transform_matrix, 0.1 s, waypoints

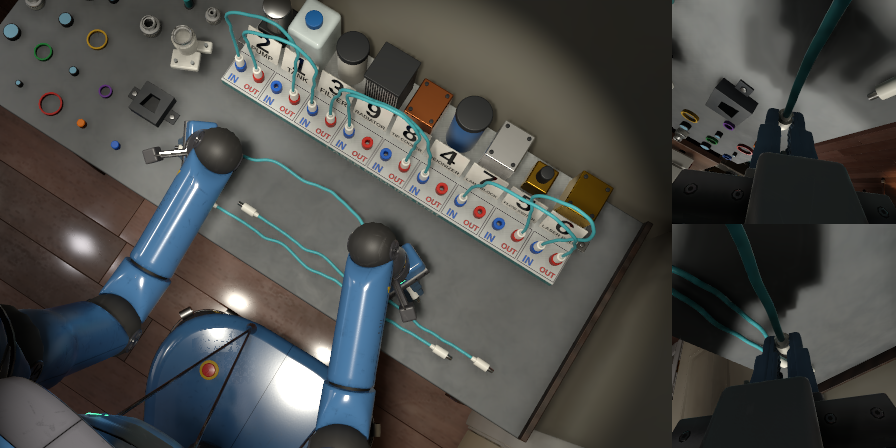R 442 -163 72, -2 -41 -91, 89 -42 17, 12. L 455 321 73, 1 47 -88, -87 -43 -24, 12. Base. Camera 274 -115 1497, 14 9 -99, 52 -86 0
right matrix: 0.455 0.890 -0.019 0.442 0.809 -0.423 -0.409 -0.163 -0.372 0.170 -0.912 0.072; gripper: 0.012
left matrix: 0.492 -0.871 0.011 0.455 -0.771 -0.429 0.471 0.321 -0.405 -0.241 -0.882 0.073; gripper: 0.012
base: 0.000 0.000 0.000

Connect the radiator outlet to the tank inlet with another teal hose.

right matrix: 0.686 0.726 0.048 0.454 0.716 -0.663 -0.218 -0.137 -0.127 0.184 -0.975 0.102; gripper: 0.000
left matrix: 0.757 -0.649 0.075 0.470 -0.635 -0.703 0.320 0.311 -0.155 -0.290 -0.944 0.103; gripper: 0.000
base: 0.000 0.000 0.001
